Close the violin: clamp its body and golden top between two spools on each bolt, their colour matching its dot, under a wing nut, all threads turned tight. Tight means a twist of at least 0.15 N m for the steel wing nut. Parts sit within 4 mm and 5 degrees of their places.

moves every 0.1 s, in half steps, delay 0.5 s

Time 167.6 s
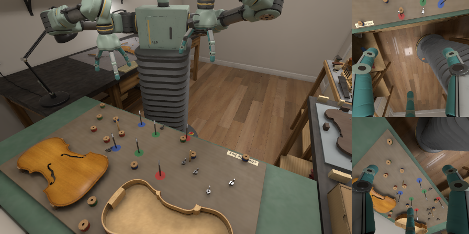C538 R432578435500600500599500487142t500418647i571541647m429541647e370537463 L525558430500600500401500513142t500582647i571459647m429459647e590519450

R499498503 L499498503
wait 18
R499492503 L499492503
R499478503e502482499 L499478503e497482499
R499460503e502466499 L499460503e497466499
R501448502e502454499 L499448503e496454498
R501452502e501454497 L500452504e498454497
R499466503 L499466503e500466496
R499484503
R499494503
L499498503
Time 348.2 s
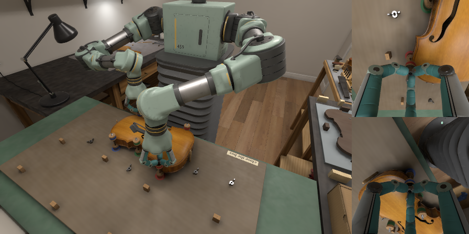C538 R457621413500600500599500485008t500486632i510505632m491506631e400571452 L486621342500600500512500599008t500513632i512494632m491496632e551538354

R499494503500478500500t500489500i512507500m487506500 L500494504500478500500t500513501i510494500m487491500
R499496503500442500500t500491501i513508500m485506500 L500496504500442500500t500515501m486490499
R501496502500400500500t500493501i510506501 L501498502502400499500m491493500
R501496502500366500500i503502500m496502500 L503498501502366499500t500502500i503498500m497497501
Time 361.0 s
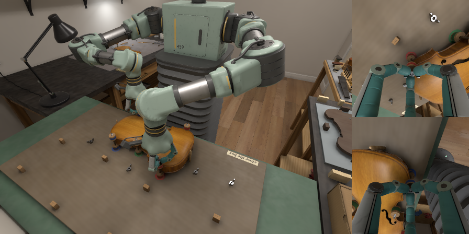C538 R457621413500600500581500559008t500489631i512504632m490506632e398561450 L485621342500600500438500578009t500515630i510498631m490494632e552540354

R504494502501534502500t500498500i501500500m499500500e500496496 L504492507501534502500t500502500i501499500m499499500e498506501
R504494502501502502500t500497500i502502500m498501500 L505492504501504502500t500503500i502499500m497499500e502512499
R503496501500490500500t500496499i503503499m497501499e496482493 L504492502501492502500t500504500i503499499m497499499e499510498
R503496501500486500500t500492500i506506500m493504499 L504494502500488500500t500508501i509494499m491496499
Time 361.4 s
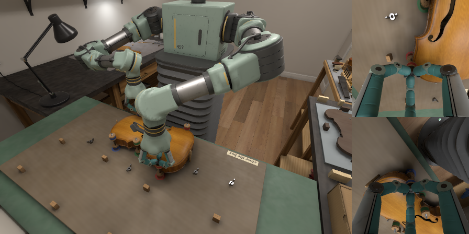C538 R457621413501600500597499476008t500489631i512504632m490506632e400570453 L485621342500600499520501598009t500515630i510498631m490494632e550537354

R500496500500462500500t500488502i512510500m488507499 L501496502500462500500t500511501i513490499m489494500
R501496502500420500500t500490502i512511500m490506500 L501496502500420500500t500507501i510491500
R501498502500380500500i506506500m494503500 L501498502500380500500t500502501i505495501
R501496502500356500500t500498499i501501500 L502498503500356500500
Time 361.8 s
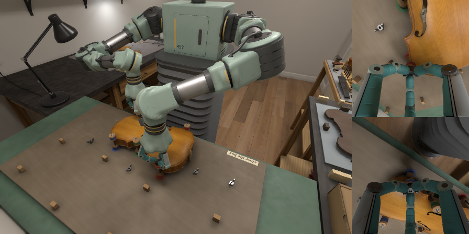C538 R457620414500600500589500454012t500486632i514504632m487507633e400572453 L485621342500600500542500591014t500518631i512496632m488492633e550536354

R501498502500346500500t500499499i498499500 L502498503501344502500t500499501
R501496502500342500500 L502496503501340502500
R501498502500340500500 L503496501501340502500
R501496502500340500500 L503496501500340500500
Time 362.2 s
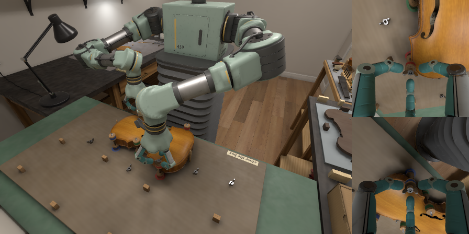C538 R457620413500600500598500478037t500475633i525514632m477513632e399568452 L485620342500600500518500598037t500527632i523488631m478487632e551537354

R501498502500340500500 L501498502500340500500
R501498502500340500500 L501498502500340500500
R501498502500340500500 L501498502500340500500e505532501
R503496501500340500500 L502498503500340500500
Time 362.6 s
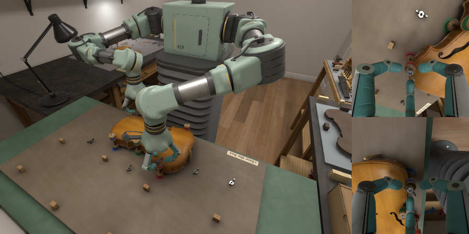C538 R457620413500600500582500557038t500473632i524514632m477513632e398560450 L485620342500600500440500580037t500526633i524487632m477486632e552539354

R502496503500342500500 L501498502500340500500
R502496503500344500500 L501498502500342500500
R501498502500344500500 L501498502500344500500
R501498502500344500500 L502498503500342500500
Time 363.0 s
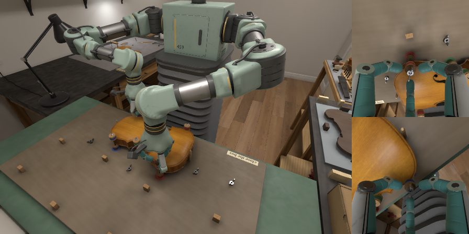C538 R457620413500600500510500600038t500473632i524514632m477513632e397551448 L485620342500600500400500506037t500526633i524487632m477486632e552542354

R501498502500342500500 L502496503500342500500
R501498502500340500500 L504498502500340500500
R501496502500340500500 L503496501500340500500
R501496502500340500500 L501498502500340500500
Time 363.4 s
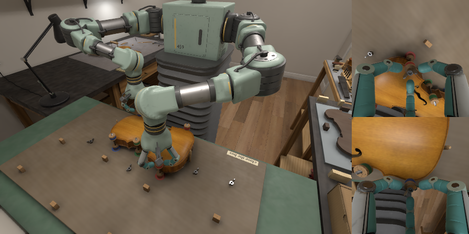C538 R457620413500600500431499573038t500473632i524514632m477513632e398543446 L485620342500600500430500429037t500526633i524487632m477486632e553546354

R501496502500340500500 L501498502498340501500
R501498502500340500500 L501498502498340501500
R501498502500340500500 L501498502500340500500e496544509
R502498503500340500500 L502496503500340500500
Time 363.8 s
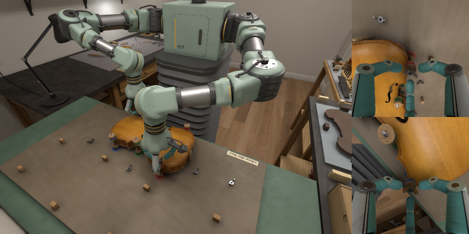C538 R457620413499600500400499496038t500473632i524514632m477513632e400535443 L485620342500600500508500400037t500526633i524487632m477486632e554551354

R501498502500364500500t500505500i497498500m504498500 L502498503500362500500t500495500i496502500m504502500
hold
R501500502500462500500i497498500m504498500 L501500502500460500500i496502500m504502500
R501500502500494500500t500503500i496498500m504498500 L501500502500494500500t500497500i496502500m504503500
